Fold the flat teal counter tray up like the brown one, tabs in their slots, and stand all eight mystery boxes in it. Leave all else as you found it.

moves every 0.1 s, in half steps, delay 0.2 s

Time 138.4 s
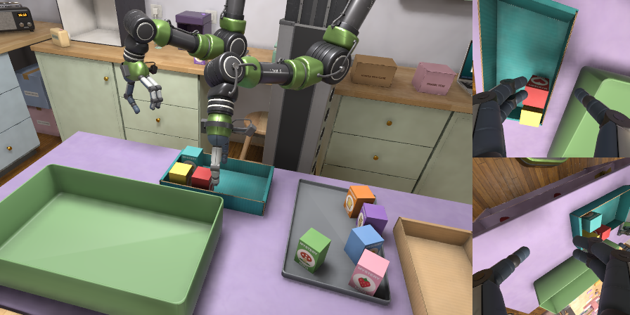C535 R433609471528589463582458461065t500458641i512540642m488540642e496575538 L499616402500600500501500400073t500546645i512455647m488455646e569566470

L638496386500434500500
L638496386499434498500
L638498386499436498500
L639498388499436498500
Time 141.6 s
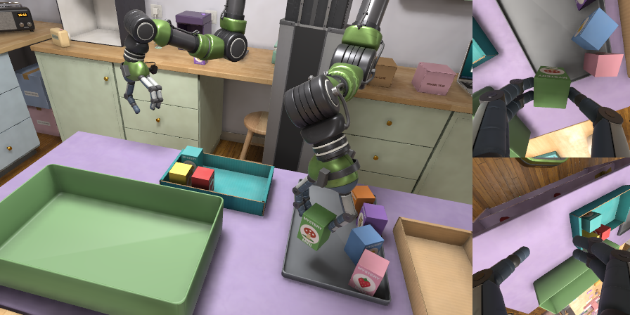C535 R434609471528589463582458461065t500458641i512540642m488540642e496575538 L545607365500600500569500428045t500531645i512469646m488469646e577562452

L419490610500544500500
L416498614500546500500
L415502615502546499500
L415504617503546501500
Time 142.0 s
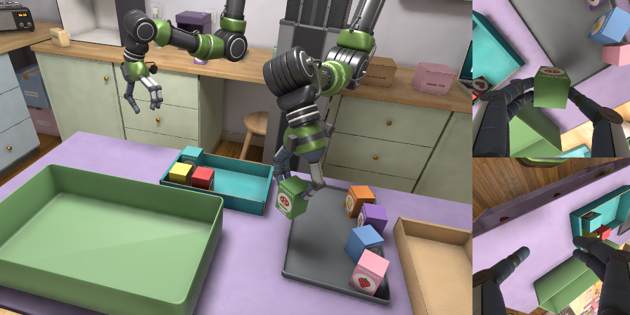C535 R434609471528589463582458461065t500458641i512540642m488540642e496575538 L532604381500600499551499414045t500531645i512469647m488469647e577566462

L415504615501544502500
L415502615501544502500
L415502617501544502500
L415502615501546502500
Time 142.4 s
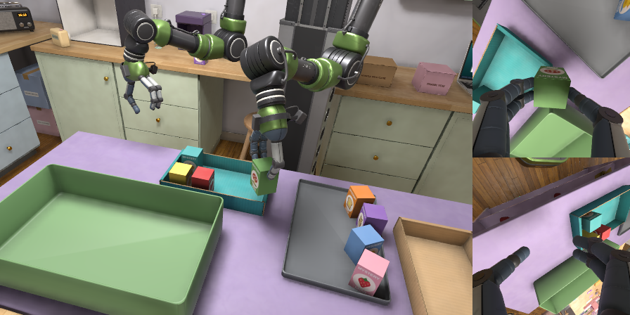C535 R434609471528589463582458461065t500458641i512540642m488540642e496575538 L518605400500600500528500404045t500531645i512469647m488469647e577569472

L415502617500546500500
L416502614500546500500
L416502614502544499500
L417506611503544501500
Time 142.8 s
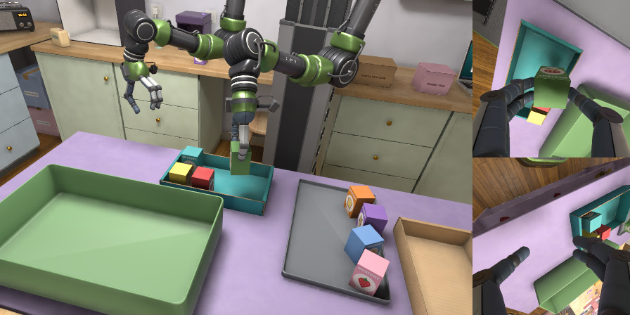C535 R434609471528589463582458461065t500458641i512540642m488540642e496575538 L504605418501600499503499400045t500531645i512469647m488469647e575570478

L428514598501538502500
L443522579501530502500
L466518550501520502500
hold
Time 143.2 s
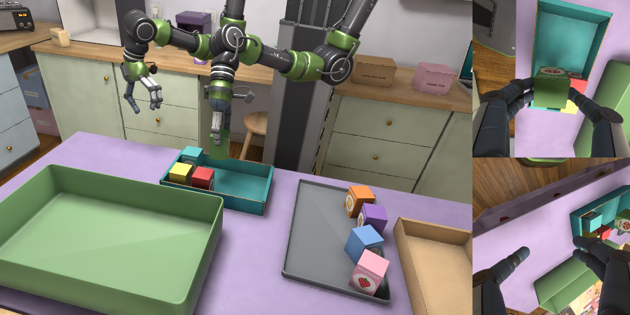C535 R433609471528589463582458461065t500458641i512540642m488540642e496575538 L491607434501600500481500402045t500531645i512469647m488469647e573570482

hold
hold
hold
L502524499
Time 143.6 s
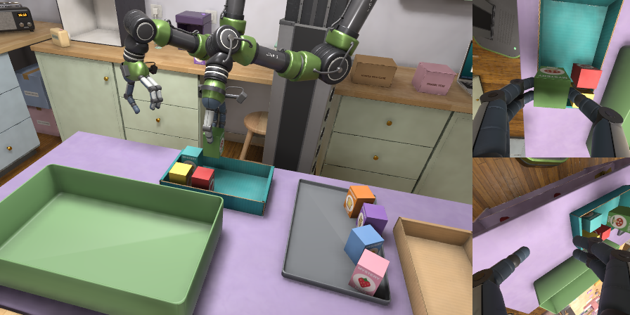C535 R433609471528589463582458461065t500458641i512540642m488540642e496575538 L489609437500600500476500403045t500531645i512469647m488469647e573570483

L502550499501498502500
L502570499
L503576501
L503574501
L503570501
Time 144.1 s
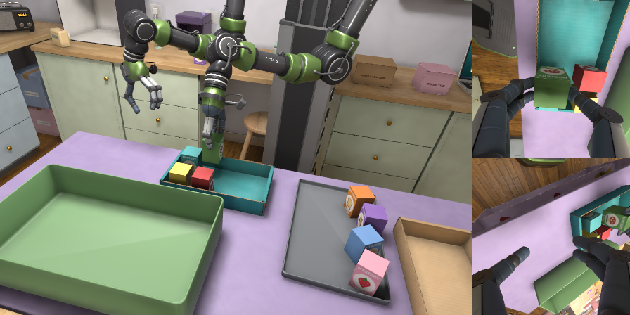C535 R433609471528589463582458461065t500458641i512540642m488540642e496575538 L488617437500600501477501403045t500531645i512469647m488469647e573570483

L503556501
L503542501
L503524501
hold
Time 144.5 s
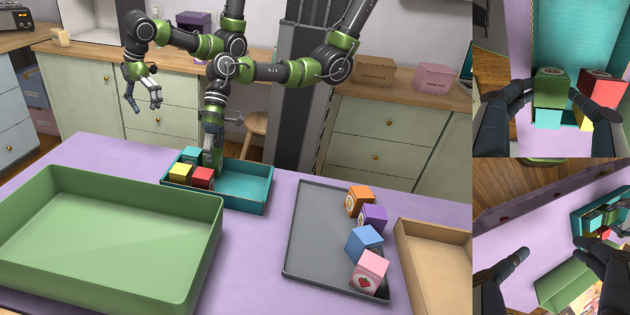C535 R433609471528589463582458461065t500458641i512540642m488540642e496575538 L488627437500600501477501403045t500531645i512469647m488469647e574571483

hold
hold
hold
Lt500496499i500504499m500504499
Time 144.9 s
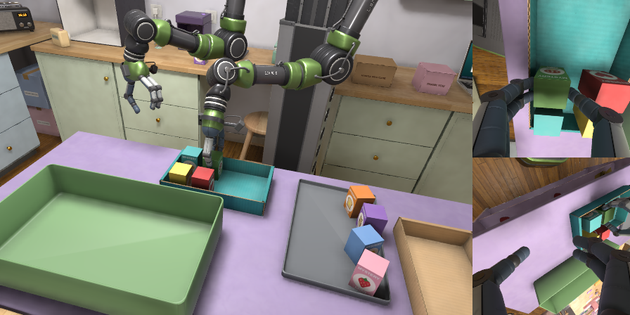C535 R434609471528589463582458461065t500458641i512540642m488540642e496575538 L488629437500600500477500403045t500531645i512469647m488469647e574570483

L504502503t500501500i500501500m500501500
Lt500502500i500499500m500499500
L504496503t500503500i500497500m500497500
L504480500t500503500i500496500m500496500
L508456498t500508500i500492500m500492500
L527432487498490501500t500512501i500488500m500488500
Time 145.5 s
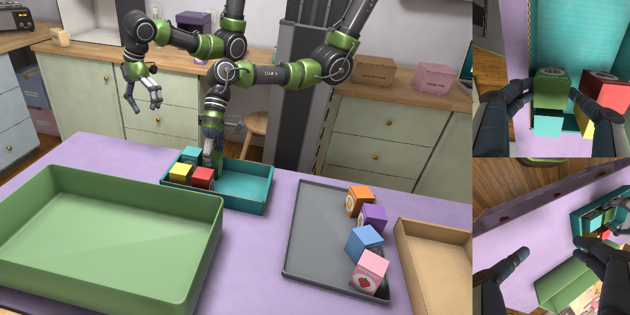C535 R433609471528589463582458461065t500458641i512540642m488540642e496575538 L488629437500600501477501403050t500534645i512467647m488467647e574571483

L555420475498476501500
L593438454500458500500
L626464438500442500500t500503500
L649486426502432499500
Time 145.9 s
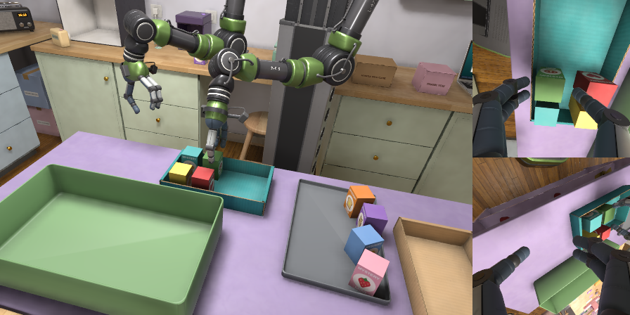C535 R433609471528589463582458461065t500458641i512540642m488540642e496575538 L493619434499600500484500401071t500545646i512456647m488456647e578572484

L657494421499428498500
L661498419499426498500
L661500419499426498500
L663500418501424497500
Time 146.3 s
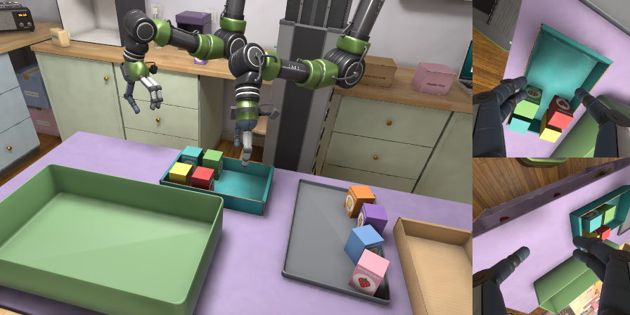C535 R434609471528589463582458461065t500458641i512540642m488540642e496575538 L513616424499600500515501401074t500546646i512455647m488455647e585573484

L663500418501424497500
L663500418499424498500
L661500419499426498500
L661500419499426498500
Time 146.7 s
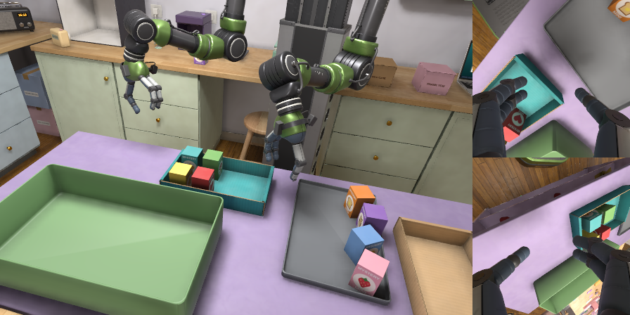C535 R434609471528589463582458461065t500458641i512540642m488540642e496575538 L539616411499600501554501416075t500546646i512455647m488455647e592574484

L661500419499426498500
L661500419499426498500
L656504422499428498500
L631516435501440497500
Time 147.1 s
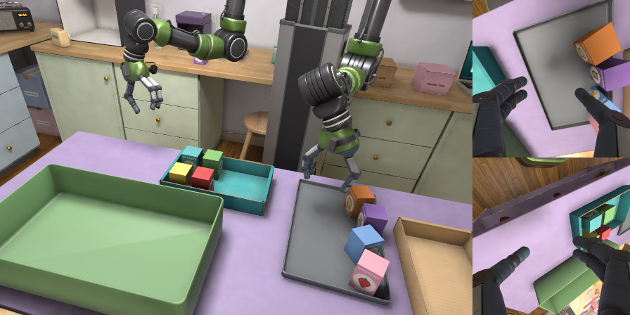C535 R434609471528589463582458461065t500458641i512540642m488540642e496575538 L567616397499600500586501449075t500546646i512455647m488455647e595574479

L599526451499454498500
L560524472
L531514485499486498500
hold
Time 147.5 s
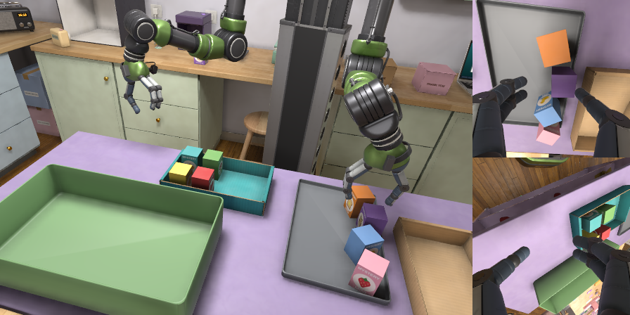C535 R434609471528589463582458461065t500458641i512540642m488540642e496575538 L586618388499600501597501477075t500546646i512455647m488455647e595573473

L504500500
hold
hold
hold
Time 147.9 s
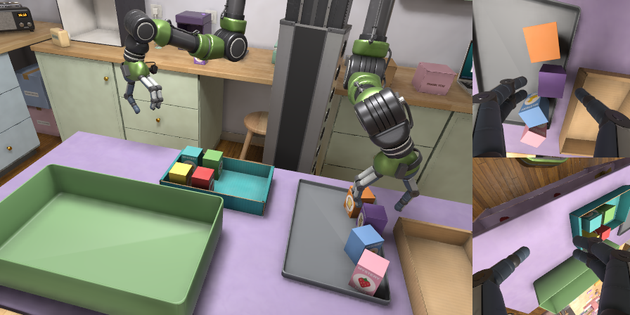C535 R434609471528589463582458461065t500458641i512540642m488540642e496575538 L590620386500600500598500483075t500546646i512455647m488455647e596573472

hold
L498500501
hold
hold
L501498502
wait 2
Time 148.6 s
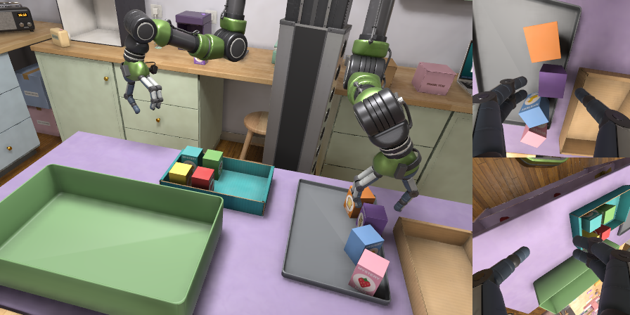C535 R434609471528589463582458461065t500458641i512540642m488540642e496575538 L589620386500600500598500483075t500546646i512455647m488455647e596573472

L501514502500502500500t500495500i500505500m500505500
L503530501
L503542501m500505500
L503544501t500495500i500505500m500505500
L501532502t500495500i500505500m500505500
